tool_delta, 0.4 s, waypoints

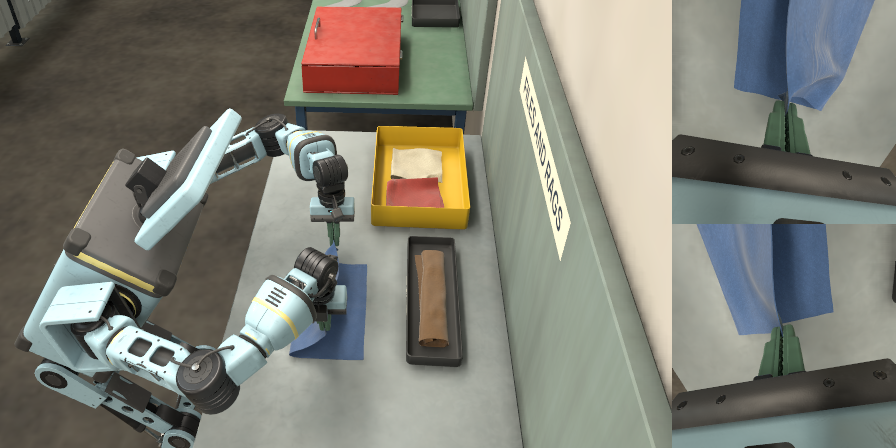R -55 1167 1000, 5 99 13, 100 -4 -7, 2. L -34 1176 1293, 2 99 -14, -100 3 6, 2. Base. Camera 1276, -2 65 76, 100 3 0

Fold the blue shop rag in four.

R497527527513496501499 L497472524487497500499
